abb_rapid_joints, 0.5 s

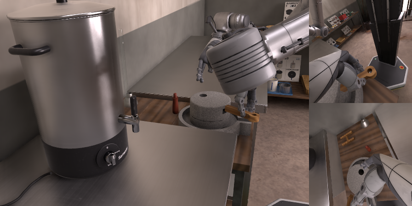R joints 18 38 -27 134 57 -84 115, 490 -89 1013, -19 88 -44, 62 -24 -75, 104, tips 9 -10 133, 25 113 135, 7 113 136, -11 43 72. L joints 58 50 -83 133 86 -59 -33, 344 82 921, -8 15 -98, 56 82 8, 14, tips 16 -35 133, 25 -65 135, 6 -65 135, -11 -46 60. Torso joints 829. Base. Camera 392 978 1366, 27 -86 -42, -96 -28 -5
T_ROB_R: MoveAbsJ [17.8,38.4,-27.1,133.8,56.7,-83.5,114.8], vmax, fine, tool0;
T_ROB_R: g_MoveTo 103.7;
T_ROB_R: Set_thumb [8.7,-10.3,133.0];
T_ROB_R: Set_index [25.4,112.7,134.7];
T_ROB_R: Set_middle [7.0,112.8,135.7];
T_ROB_R: Set_ring [-10.9,43.5,71.8];
T_ROB_L: MoveAbsJ [58.3,49.9,-83.0,132.8,86.2,-58.9,-33.4], vmax, fine, tool0;
T_ROB_L: g_MoveTo 13.8;
T_ROB_L: Set_thumb [16.1,-35.0,133.3];
T_ROB_L: Set_index [24.8,-65.1,135.4];
T_ROB_L: Set_middle [6.4,-65.0,135.1];
T_ROB_L: Set_ring [-10.8,-46.2,60.0];
Set_torso [829.3];
Set_base [0.0,0.0,0.0];

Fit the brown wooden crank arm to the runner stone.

T_ROB_R: MoveAbsJ [17.7,38.4,-27.1,133.9,56.7,-83.5,114.8], vmax, fine, tool0;
T_ROB_R: g_MoveTo 103.3;
T_ROB_R: Set_thumb [8.5,-10.4,132.9];
T_ROB_R: Set_index [25.3,112.6,135.1];
T_ROB_R: Set_middle [7.0,112.5,135.7];
T_ROB_R: Set_ring [-10.9,43.5,71.7];
T_ROB_L: MoveAbsJ [57.9,47.3,-84.9,130.0,87.0,-60.3,-39.9], vmax, fine, tool0;
T_ROB_L: g_MoveTo 0.0;
T_ROB_L: Set_thumb [18.1,-67.9,119.3];
T_ROB_L: Set_index [22.7,-47.1,127.4];
T_ROB_L: Set_middle [5.5,-48.1,127.1];
T_ROB_L: Set_ring [-10.7,-45.4,60.7];
Set_base [0.1,0.2,0.0];
